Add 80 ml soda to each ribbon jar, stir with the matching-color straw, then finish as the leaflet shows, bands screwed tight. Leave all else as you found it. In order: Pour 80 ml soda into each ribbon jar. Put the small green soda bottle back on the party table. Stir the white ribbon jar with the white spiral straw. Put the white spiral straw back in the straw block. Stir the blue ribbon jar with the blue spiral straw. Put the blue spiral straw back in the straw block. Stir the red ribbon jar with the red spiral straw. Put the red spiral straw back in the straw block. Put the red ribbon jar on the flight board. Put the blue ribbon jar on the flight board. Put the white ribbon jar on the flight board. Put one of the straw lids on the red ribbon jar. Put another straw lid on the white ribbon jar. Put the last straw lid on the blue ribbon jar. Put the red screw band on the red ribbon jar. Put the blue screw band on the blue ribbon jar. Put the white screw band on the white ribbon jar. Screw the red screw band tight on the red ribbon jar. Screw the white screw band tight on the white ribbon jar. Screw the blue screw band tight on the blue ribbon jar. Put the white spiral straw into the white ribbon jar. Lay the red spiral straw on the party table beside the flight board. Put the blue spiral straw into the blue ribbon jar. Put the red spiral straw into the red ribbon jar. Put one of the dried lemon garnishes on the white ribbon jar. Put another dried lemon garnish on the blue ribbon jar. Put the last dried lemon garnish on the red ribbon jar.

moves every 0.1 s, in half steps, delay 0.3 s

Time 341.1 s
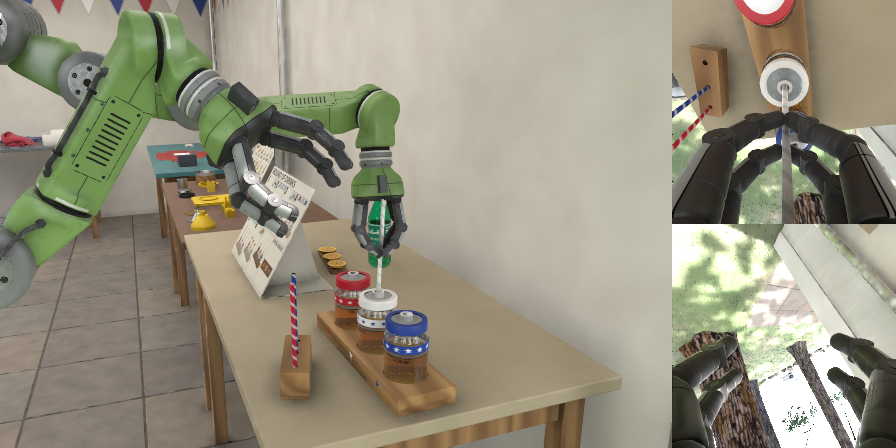C515 R490532414573564477556462573086t519449647i518551647m482551647r482449647e397551412 L516577505504598482599500517000t518506645i518493645m482493646r482506646e437511510

L496480503
L496488503
L497492501
L496496500t500498499
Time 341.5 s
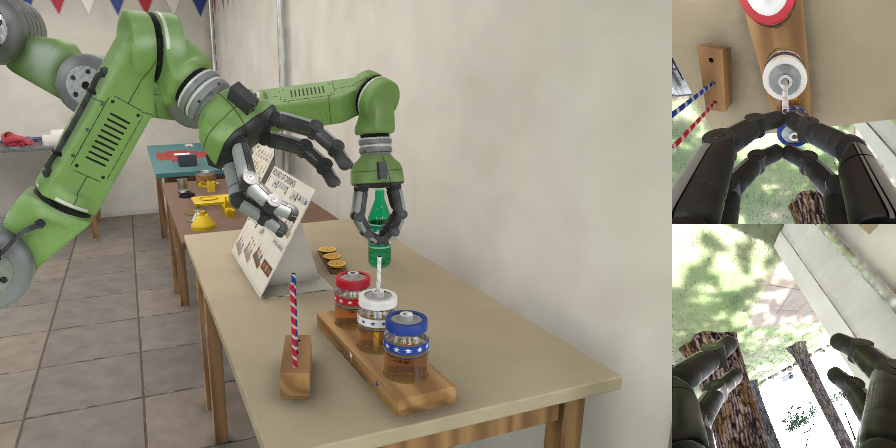C515 R490532414573564477556462573086t519449647i518551647m482551647r482449647e397551412 L516572505504598482599500517000t518506646i518493646m482493646r482506646e436510510

hold
hold
L478502486500496500500e484536492
L459504471502492501500t500502500i500499500m500499500r500501500
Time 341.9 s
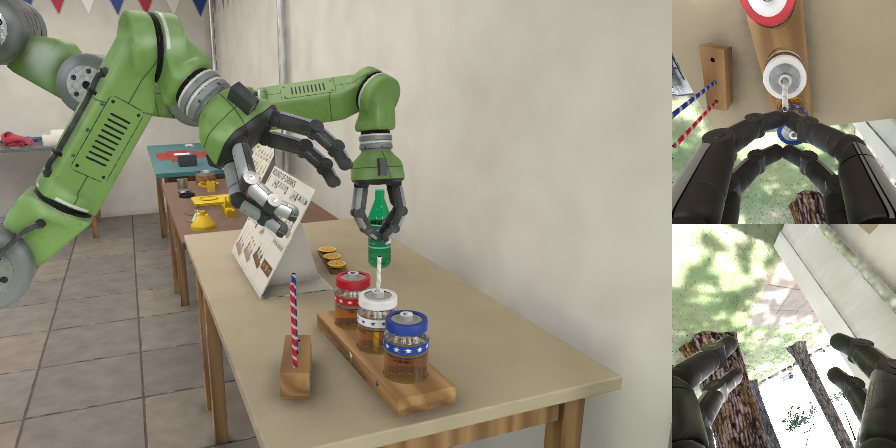C515 R490532414573564477556462573086t518449647i518551647m482551647r482449647e397551412 L516571505503598482599500517000t518506646i518493646m482493646r482506646e437509510

L437510453502488501500t500509501i500492501m500492501r500509501
L425508442502486501500t500513501i500488501m500487501r500514501
Re498496499 L416512437504484502500i500488501
L418512438503484504500t500506500m500493500
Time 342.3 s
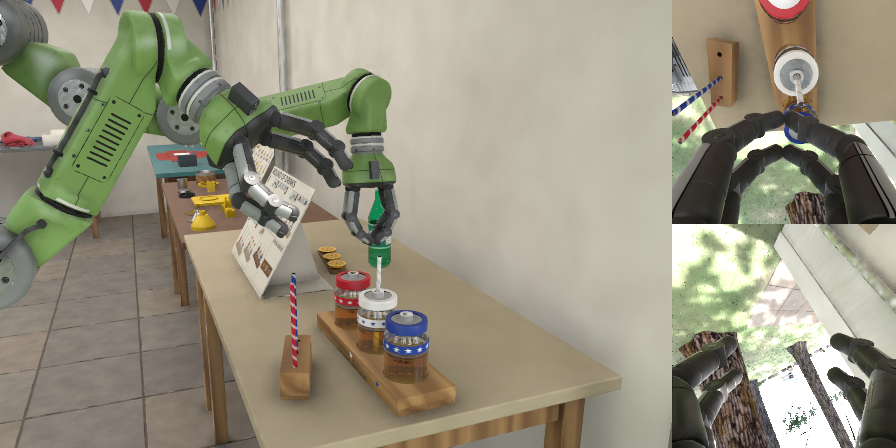C515 R490532414573564477556462573086t518449647i518551647m482551647r482449647e397551412 L511571501504598483598499521000t518507646i518492646m482492646r482507646e433516508

L419514439501484503500
L425514442501484503500i500499500
L436510450503488504500
L448508461503490504500
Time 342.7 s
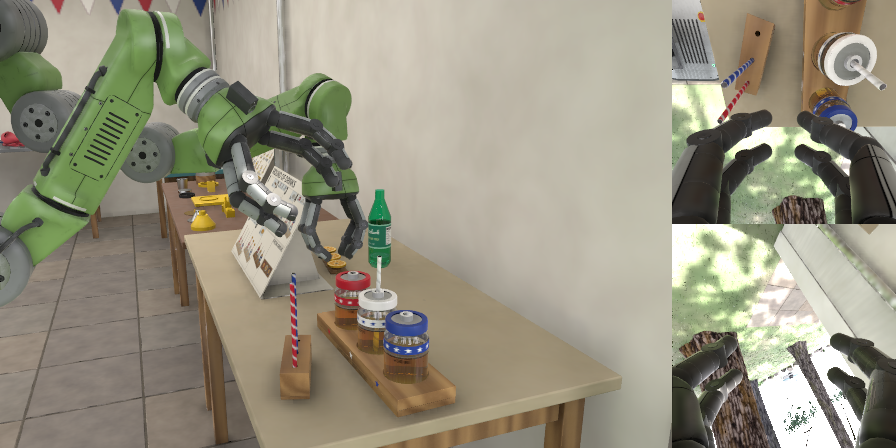C515 R490532413573564477556462573086t519449647i518551647m482551647r482449647e396550411 L494574488506599485595499532023t518519647i518480647m482480647r482519647e417531501

L464504474
L477502483499496502500
hold
hold
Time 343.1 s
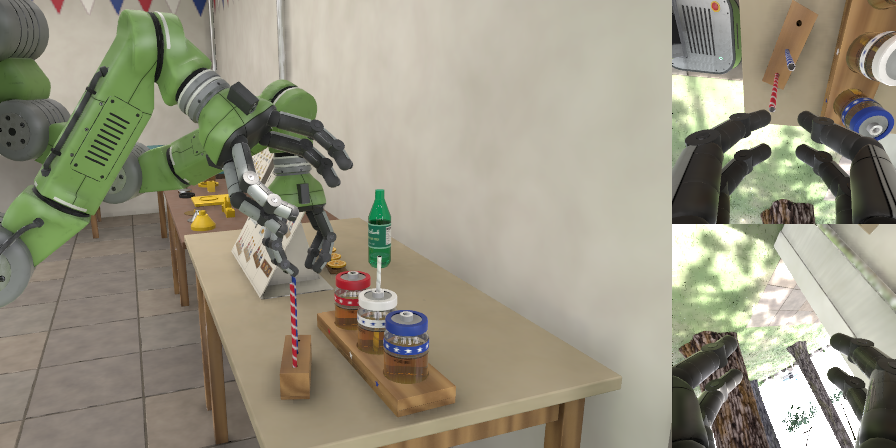C515 R490532414573564477556462573086t518449647i518551647m482551647r482449647e396550412 L481576478507599488591499541024t518520647i518480647m482480646r482520647e406539497

L497500501
hold
hold
hold
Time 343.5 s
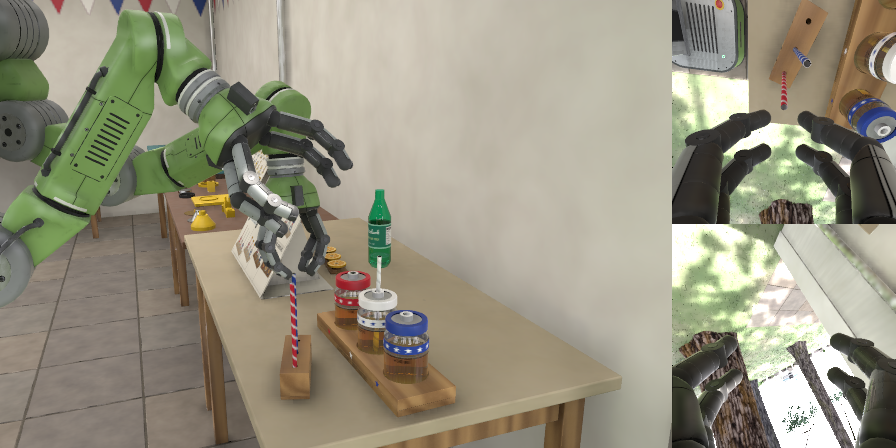C515 R490532414573564477556462573086t518449647i518551647m482551647r482449647e396550412 L480576477506599487591500542024t518520647i518480647m482480646r482520647e404540496

L497508501
L497520501
L497530501
L497536501
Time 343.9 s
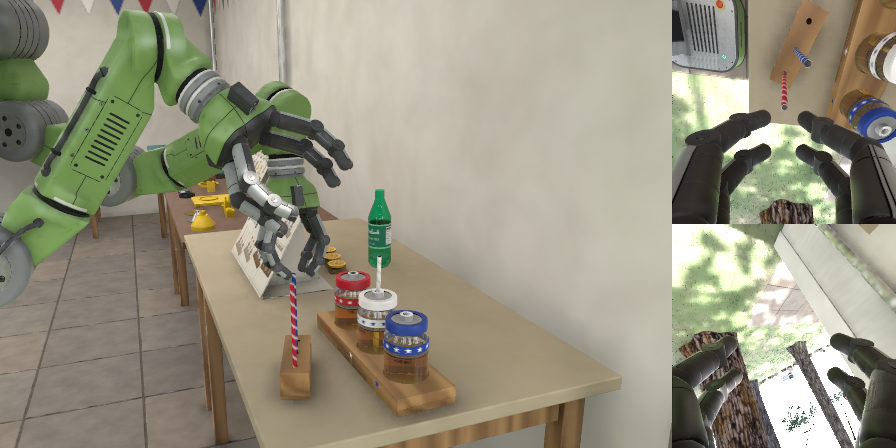C515 R490532414573564477556462573086t518449647i518551647m482551647r482449647e396550412 L479577477506599487591500542024t518520647i518480647m482480646r482520647e404540496

L497528501500500500500
L497516501
L497506501
hold
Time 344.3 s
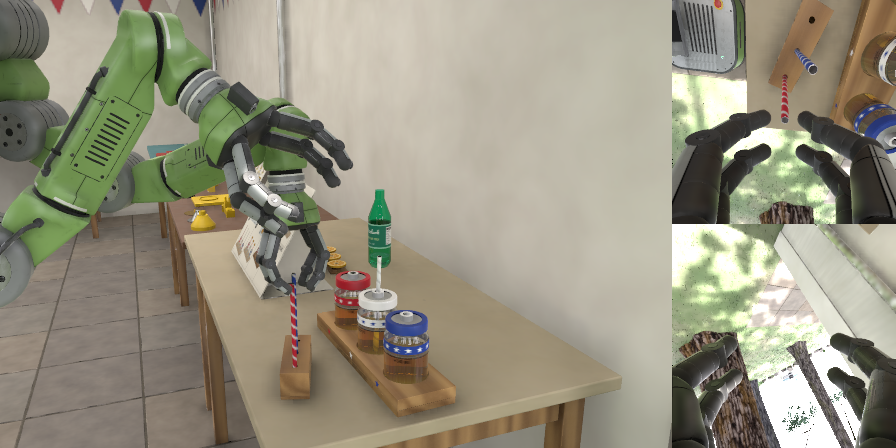C515 R490532414573564477556462573086t518449647i518551647m482551647r482449647e396550412 L479584477506599487591500542024t518520647i518480647m482480646r482520647e403543496

L497500501
hold
Lt500497500i500503500m500502500r500497500
Lt500495500i500506500m500505500r500494500
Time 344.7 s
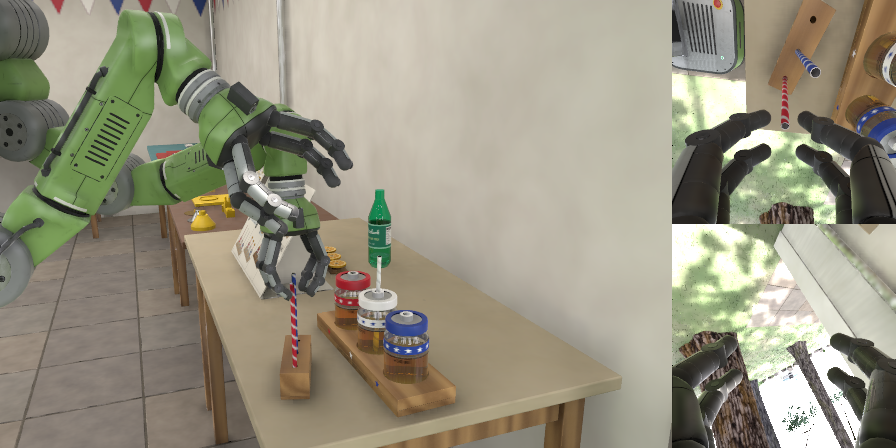C515 R490532414573564477556462573086t519449647i518551647m482551647r482449647e396550412 L479585477506599487591500542024t518520647i518480647m482480646r482520647e402544496

Lt500495500
Lt500495500i500506500m500505500r500494500
Lt500495500i500506500m500505500r500494500
Lt500495500i500506500m500505500r500494500
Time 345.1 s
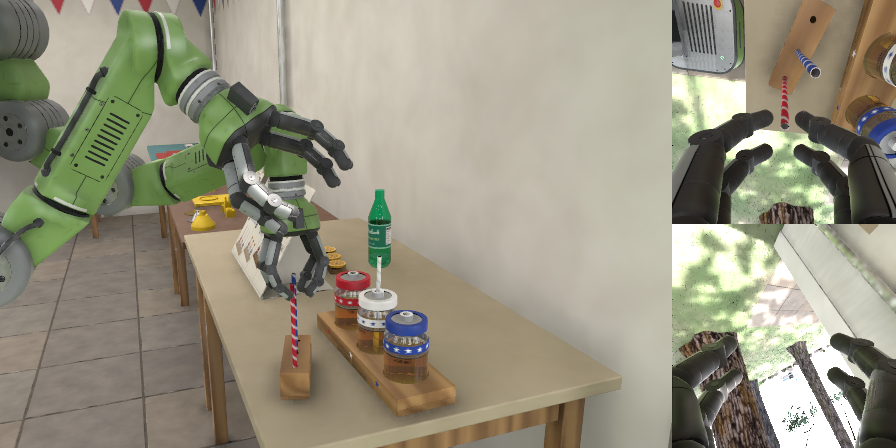C515 R490532414573564477556462573086t518449647i518551647m482551647r482449647e396550412 L479585477506599487591500542017t518516647i518483647m482482647r482517647e402544496

Lt500495500i500506500m500505500r500494500
Lt500495500i500506500m500505500r500494500
Lt500500499i500501499m500505500r500495499
Lm500505500
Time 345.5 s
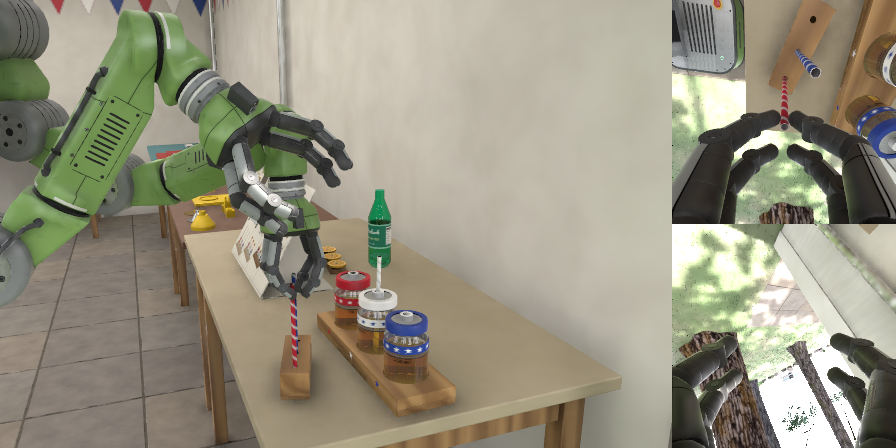C515 R490532414573564477556462573086t518449647i518551647m482551647r482449647e396550412 L479585477506599487591500542006t518511647i518489647m482488647r482510647e402544496

Lt500496499i500505498m500501499
Lt500492498i500510497m500506497r500493497
Lt500491497i500512496m500508496r500490496
Lr500491496
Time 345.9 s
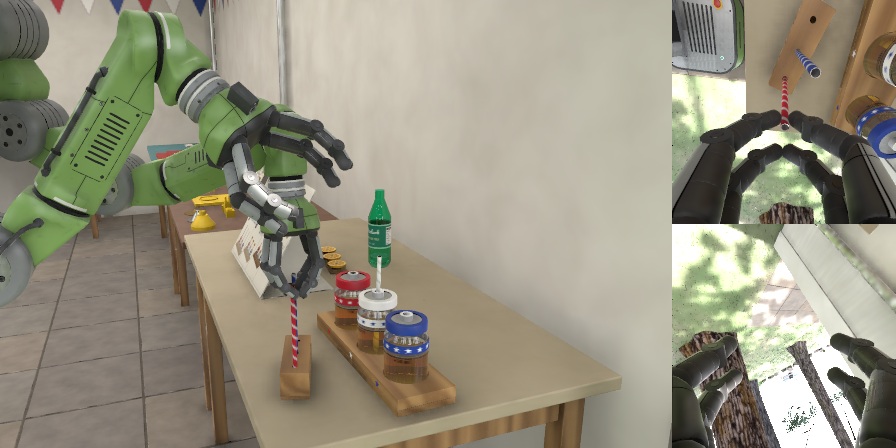C515 R490532414573564477556462573086t518449647i518551647m482551647r482449647e396550412 L479585477506599487591500542005t518511647i518490647m482492647r482506647e402544496

hold
hold
hold
hold
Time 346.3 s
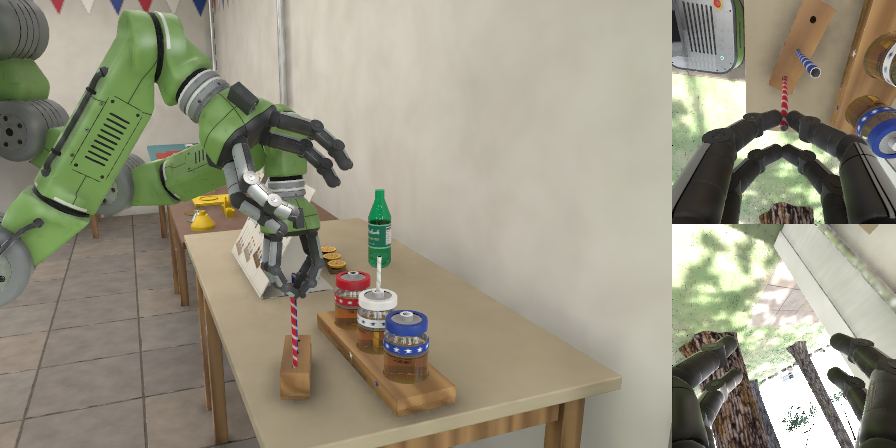C515 R490532414573564477556462573086t518449647i518551647m482551647r482449647e396550412 L479585477506599487591500542002t518509647i518491647m482492646r482504646e402544496

hold
L499500502
hold
hold
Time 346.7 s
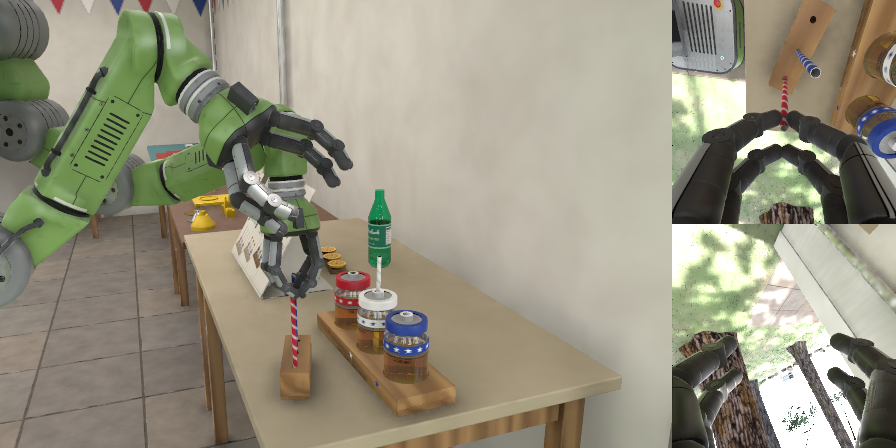C515 R490532414573564477556462573086t519449647i518551647m482551647r482449647e396550412 L479585477506599487591500542002t518509647i518491647m482492646r482504646e402544496

hold
L497476501
L498450499
L498428499
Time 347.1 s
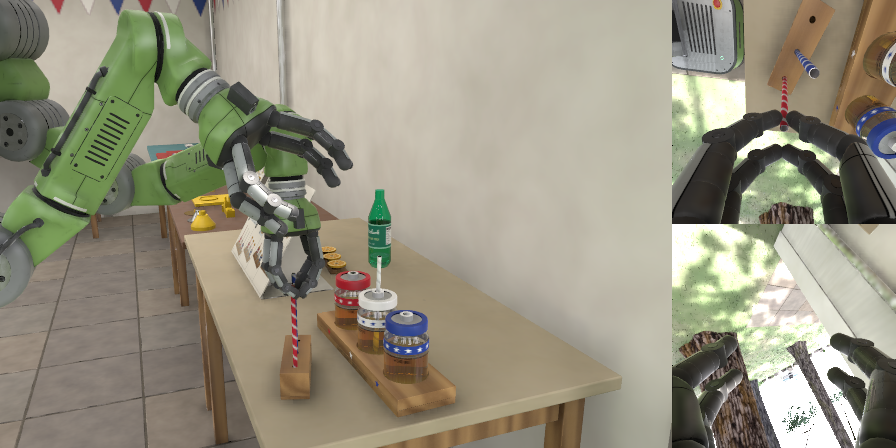C515 R490532414573564477556462573086t518449647i518551647m482551647r482449647e396550412 L480585477506599487591500542002t518509647i518491647m482492646r482504646e402544496

L499418502
L507418517500502500500
L514428537499506502500
L527444564499510502500t500494498i500510496m500506497r500494497
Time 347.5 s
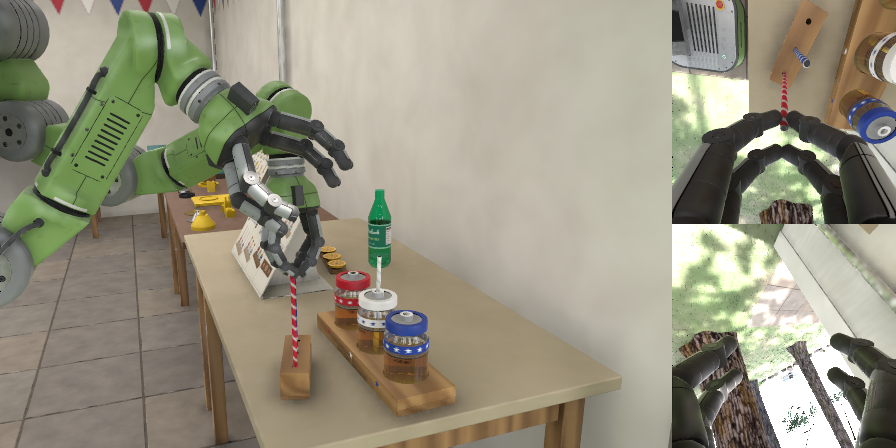C515 R490532414573564477556462573086t518449647i518551647m482551647r482449647e396550412 L480574477506599487591500542002t518509647i518491647m482492646r482504646e404540496

L536454585500512500500t500495498i500508497m500504498r500496498
L539460593500512500500
L539460593500512500500
L539458593501512498500
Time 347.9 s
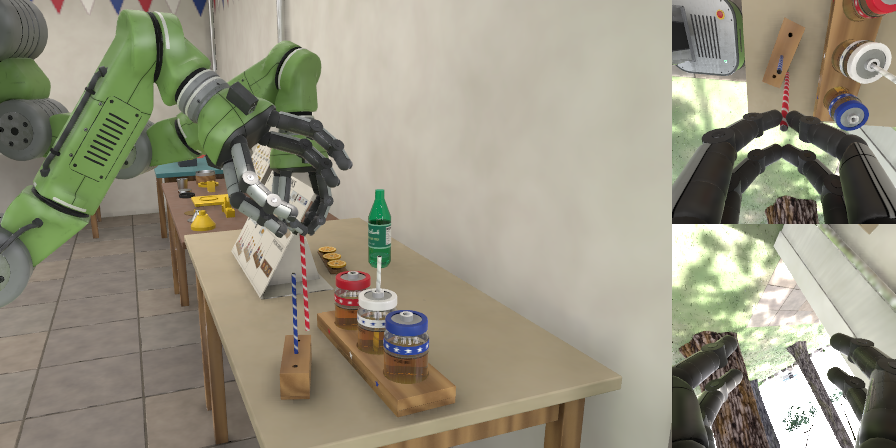C515 R490532413573564477556462573086t518449647i518551647m482551647r482449647e396550412 L484560487505599487593500537002t518509647i518491647m482492646r482504646e409529499

L538458591501512498500
L540460591501512498500
L540460591501512498500t500494498i500510497m500506498r500494498
L538462591501512498500t500493497i500510496r500493497
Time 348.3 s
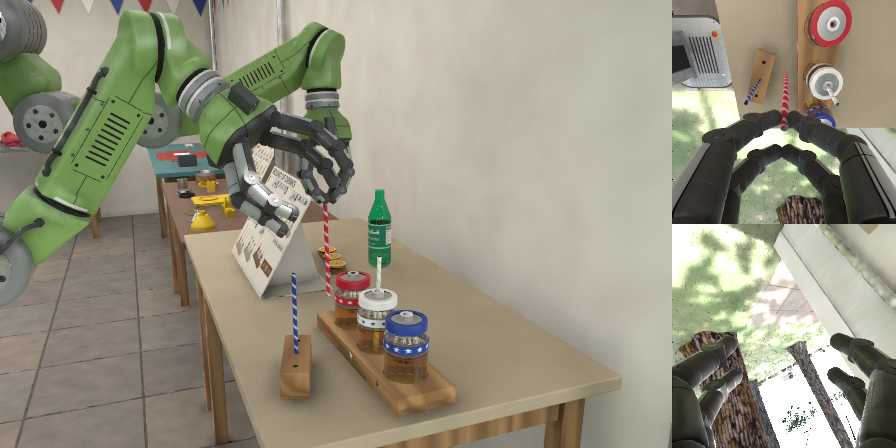C515 R490532414573564477556462573086t518449647i518551647m482551647r482449647e396550412 L494552507503599486596501528003t518509647i518491648m482492646r482505646e418518508

L535468582499510497500i500511495m500507497
L523490555499506497500t500492497i500512495m500508497r500492496
L507512524
L499514506
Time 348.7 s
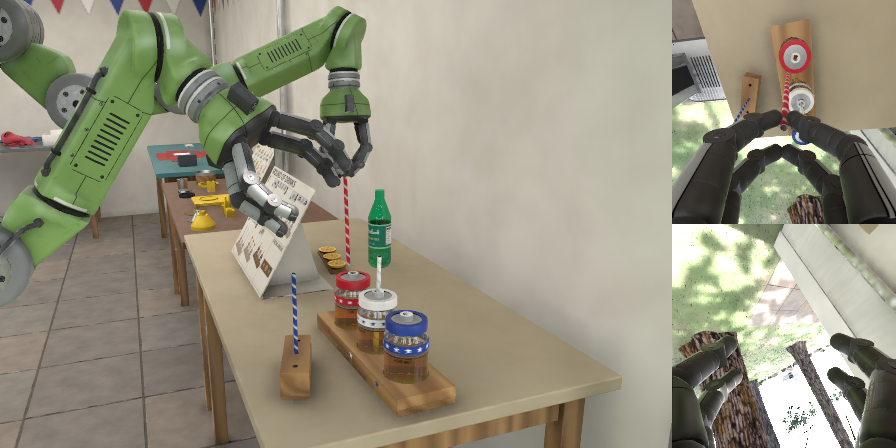C515 R490532414573564477556462573086t518449647i518551647m482551647r482449647e396550411 L503544527502599485598501519002t518509647i518491648m482492646r482504646e428504518

L496504498t500495498i500508497m500505498r500495498
Lt500496498i500507497m500505498r500494498
Lt500495498i500508497m500507497r500493497
Li500509496r500492496
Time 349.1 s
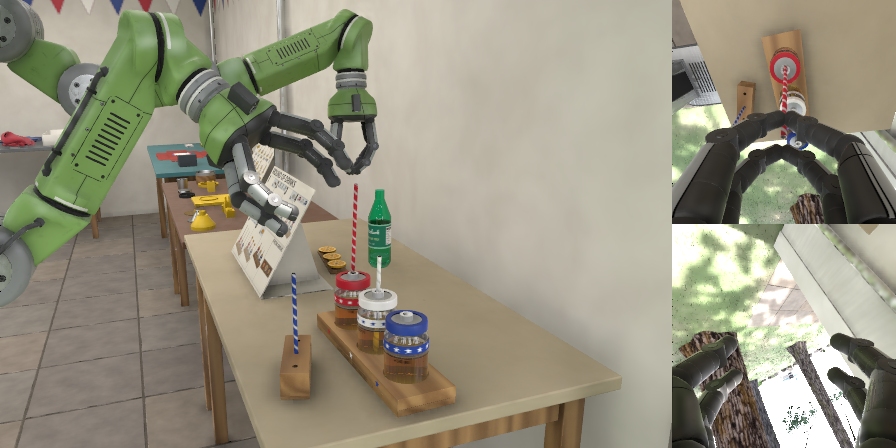C515 R490532414573564477556462573086t519449647i518551647m482551647r482449647e396550411 L505545532502599484598501517000t518506646i518494646m482493646r482504646e431501523

hold
hold
Lt500497499i500505498m500505498r500495498
Li500504498m500504498r500496498
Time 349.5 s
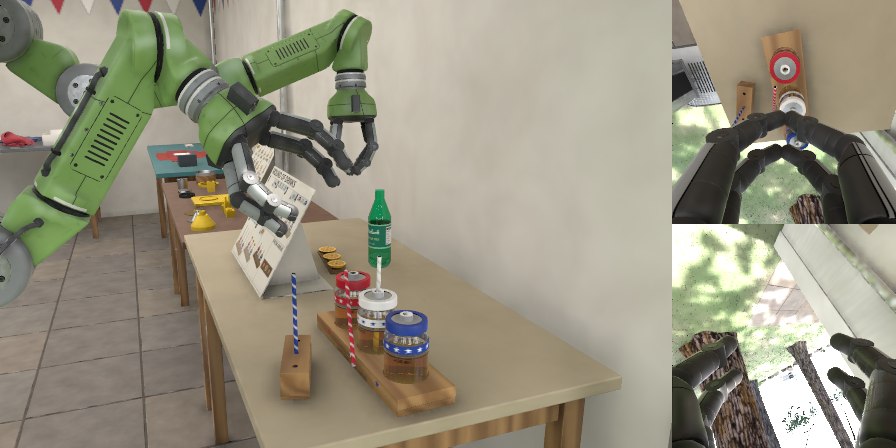C515 R490532414573564477556462573086t518449647i518551647m482551647r482449647e396550411 L505545532502599485598500517000t518507646i518495646m482492646r482504646e431502522

hold
Lt500497498
Lr500496498
hold
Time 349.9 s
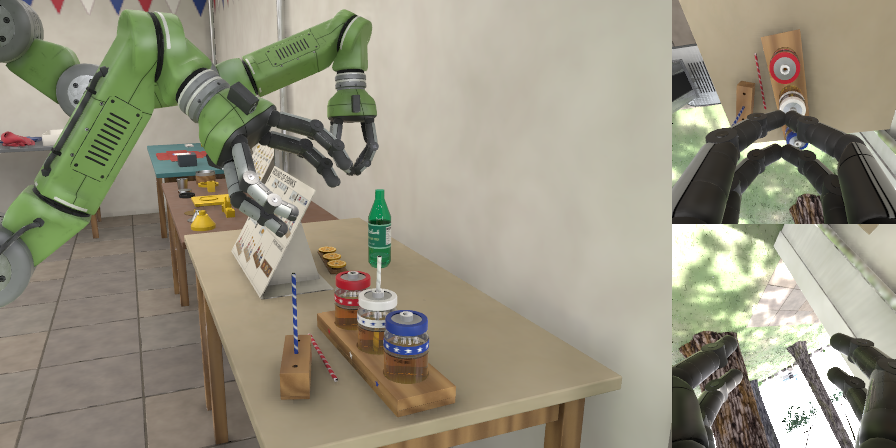C515 R490532414573564477556462573086t518449647i518551647m482551647r482449647e396550411 L505545532502599485598500517000t518507647i518494647m482492646r482504646e431502522

hold
Lm500504498
hold
L491508500503500499500i500504498
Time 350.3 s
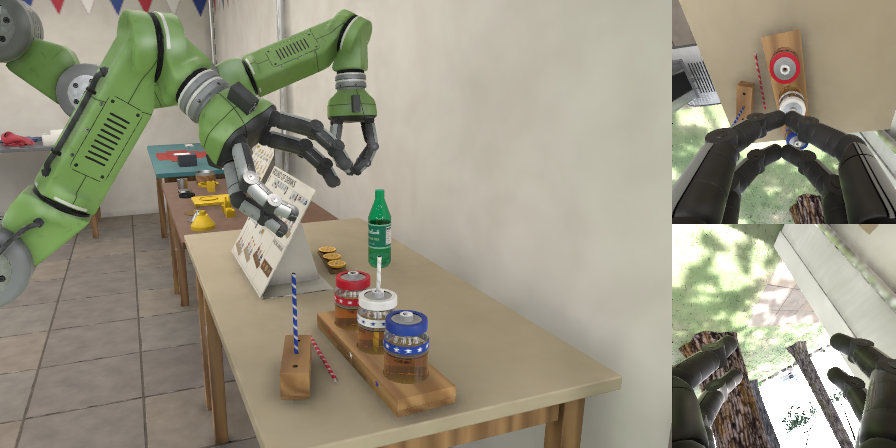C515 R490532414573564477556462573086t519449647i518551647m482551647r482449647e396550411 L505545532502599485598500517000t518507646i518494646m482492646r482505646e431502522

L476532503508498498500t500498499
L459558505513494493500
L444582507517492489500
L437594507520492488500
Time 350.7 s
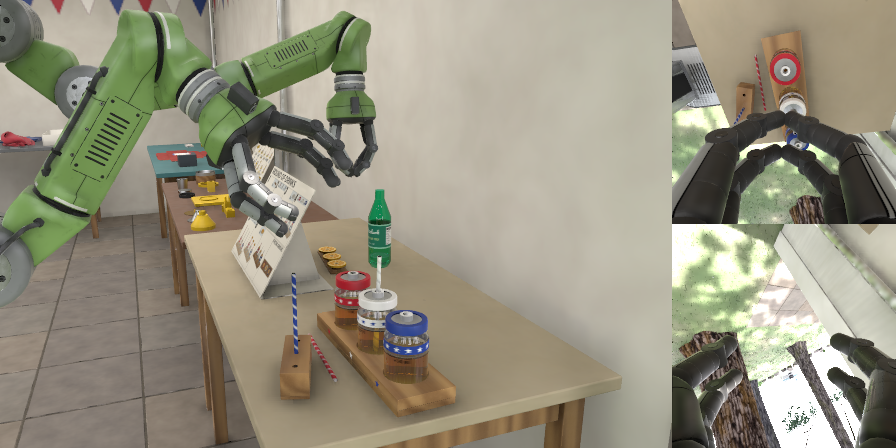C515 R490532414573564477556462573086t518449647i518551647m482551647r482449647e396550411 L504547532503599486598500518000t518507646i518494646m482492646r482504646e431503522

L433600507522492489500
L434602508522490489500m500503499r500497499
L437604507522490489500
L443604506521492491500
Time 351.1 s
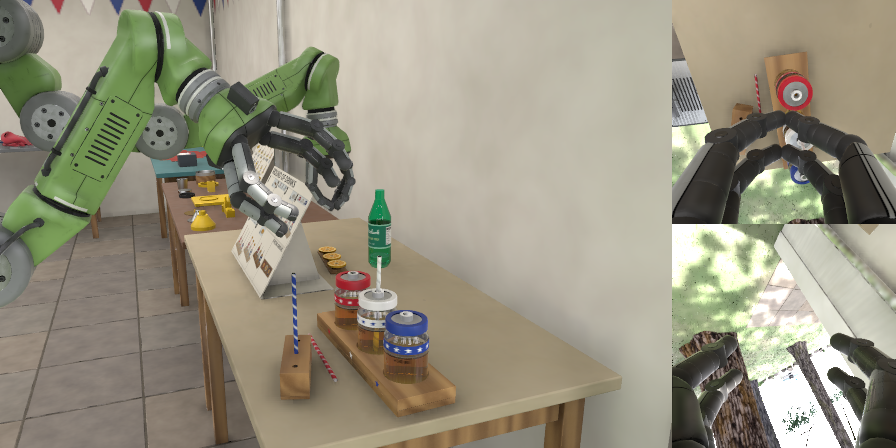C515 R490532414573564477556462573086t518449647i518551647m482551647r482449647e396550411 L493565535512599500597489523000t518507646i518494646m482492646r482504646e417524518

L452606506518492492500r500497498
L469606504514494494500
L487610500509496496500
L499608497
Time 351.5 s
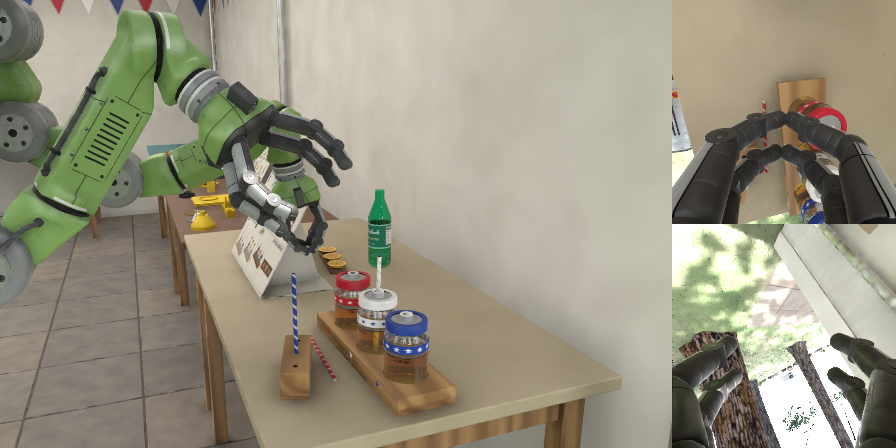C515 R490532414573564477556462573086t519449647i518551647m482551647r482449647e396550412 L480587537519597517594477526000t518507646i518494646m482492646r482505646e397544511

L507596495501500498500
L512576495501500498500
L508550498
L504526497
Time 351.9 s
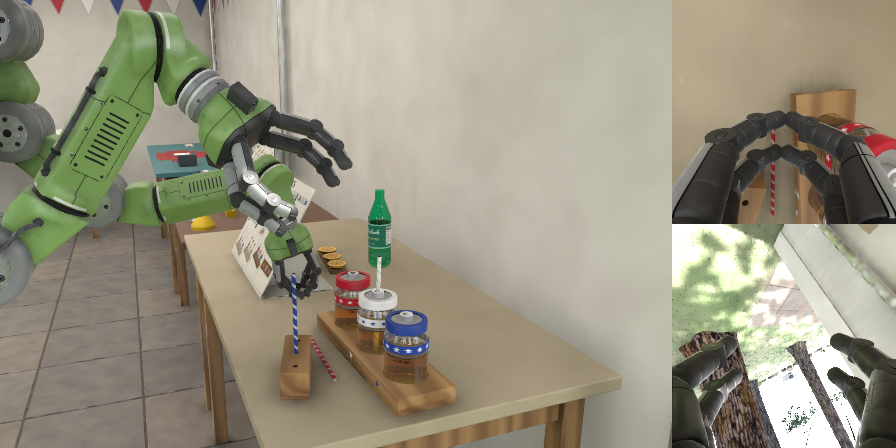C515 R490532414573564477556462573086t518449647i518551647m482551647r482449647e396550412 L478611537521595522592473528000t518507646i518494646m482492646r482505646e389553509

L499508497
hold
Lr500496499
hold
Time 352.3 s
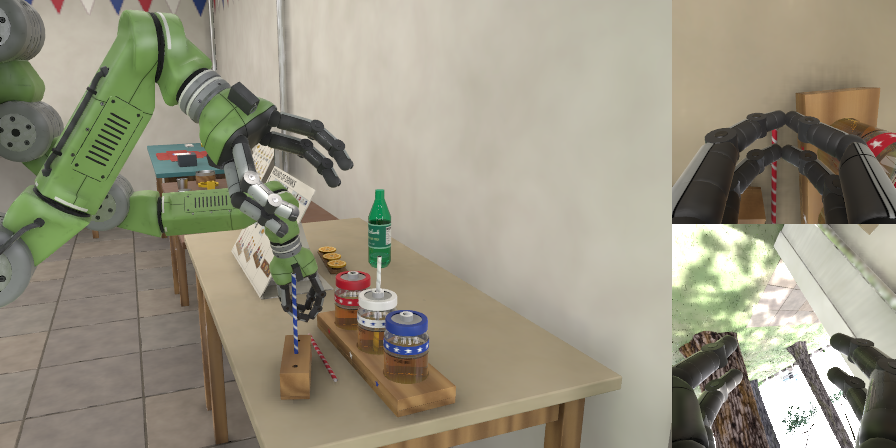C515 R490532414573564477556462573086t518449647i518551647m482551647r482449647e396550412 L480621536521595523592473527000t518507646i518494646m482492646r482505646e391554509

L499502502
L499510502i500503498m500504498
L498516499
L498524499
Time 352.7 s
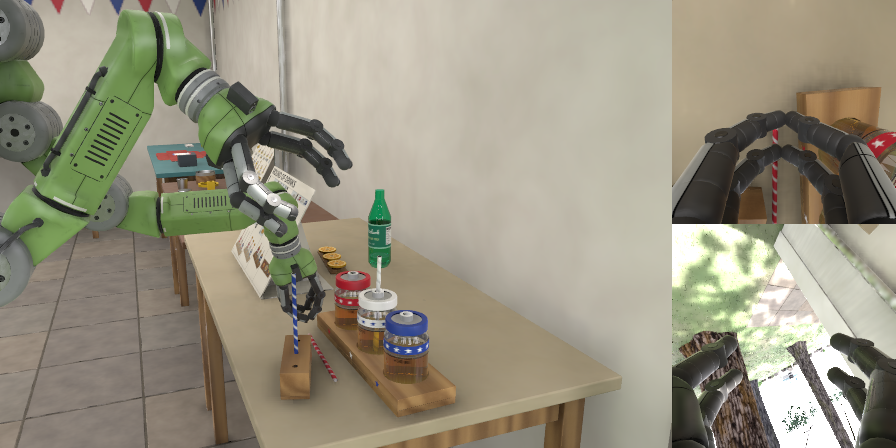C515 R490532414573564477556462573086t518449647i518551647m482551647r482449647e396550412 L480621536521595523592473527000t518507646i518494646m482492646r482505646e391554509

L498528499
L498526499
L498518499
L498512499
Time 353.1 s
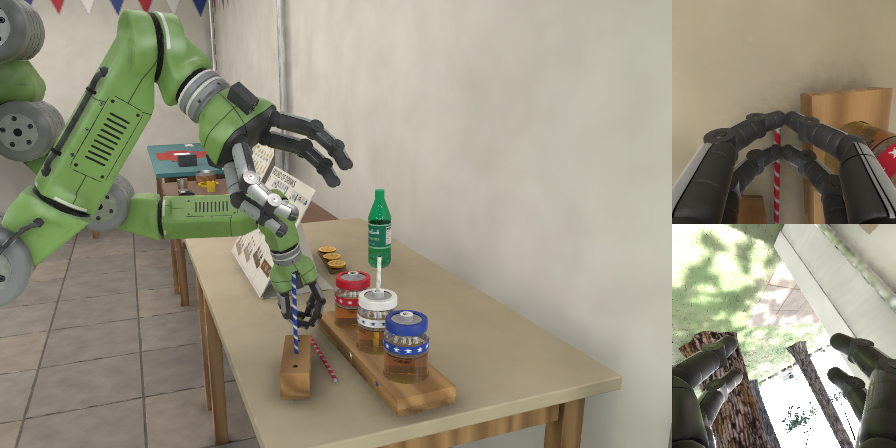C515 R490532414573564477556462573086t518449647i518551647m482551647r482449647e396550412 L480626536521595523592473527000t518507646i518494646m482492646r482505646e391554509

L497506501
L497502501
Lr500497498
hold
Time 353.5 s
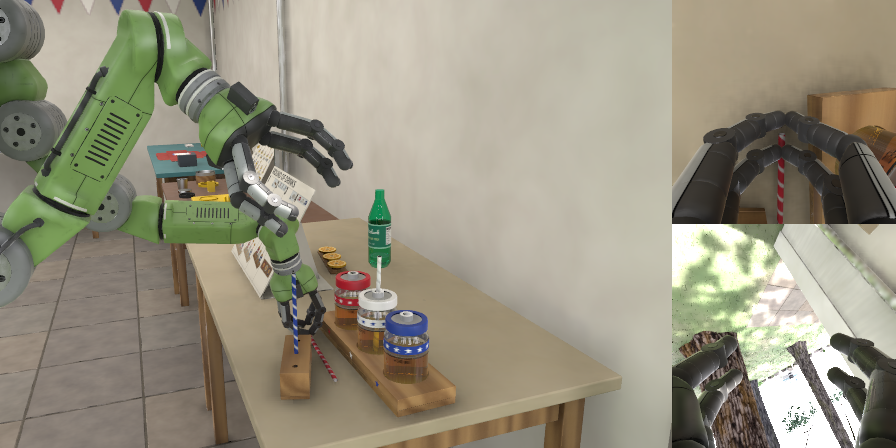C515 R490532414573564477556462573086t519449647i518551647m482551647r482449647e396550412 L480630536521595523592473527000t518507646i518494646m482492646r482505646e392554509

hold
L498500499
L498502499m500503499
L498504499
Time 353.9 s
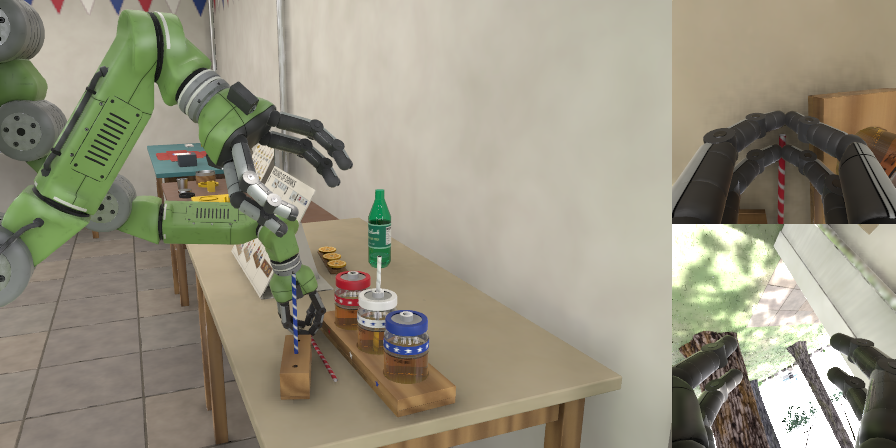C515 R490532414573564477556462573086t518449647i518551647m482551647r482449647e396550412 L480630536521595523592473527000t518507646i518494646m482492646r482505646e392555509

L498504499i500504499
L496504503
L493506510
L487506520500498500500
